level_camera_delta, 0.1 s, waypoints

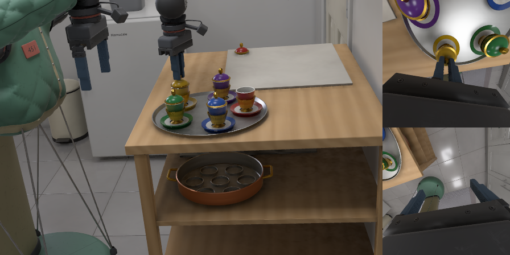R -242 352 1138, 0 100 0, -20 0 -98, 110. L -82 488 1517, 0 100 0, -51 0 -86, 12. Base. Camera 594, -4 40 92, 100 9 0

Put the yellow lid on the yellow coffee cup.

R499500499500500500500 L500503500500502500488 B500500500
